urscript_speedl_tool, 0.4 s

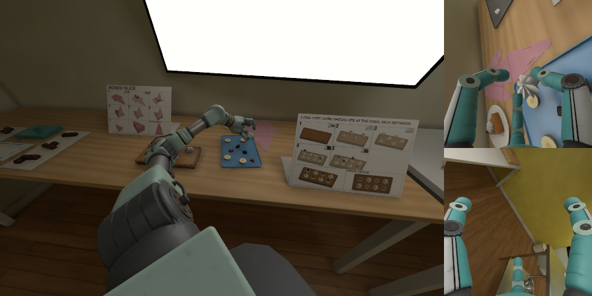R 458 41 -346, 95 29 9, 21 -40 -89, 142, tips 0 -82 147, 71 41 147, -71 41 147. L 154 415 681, 76 57 30, 5 41 -91, 42, tips 0 31 146, 20 -12 144, -28 -17 147. Base. Head 56 37. Camera 513, 0 61 79, 100 0 0

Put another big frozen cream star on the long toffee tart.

speedl(in_tool([0.000, 0.000, 0.001, 0.00, 0.00, 0.00]), a=5) # right
rq_move(0) # right
set_thumb([0.000, 0.000, 0.000]) # right
set_index([0.000, 0.000, 0.000]) # right
set_middle([0.000, 0.000, 0.000]) # right
speedl(in_tool([0.001, 0.000, 0.000, 0.00, 0.00, 0.00]), a=5) # left
rq_move(205) # left
set_thumb([0.000, 0.000, 0.000]) # left
set_index([0.000, 0.000, 0.000]) # left
set_middle([0.000, 0.000, 0.000]) # left
set_base([-0.019, -0.037, 0.121])
set_head([0.00, 0.00])
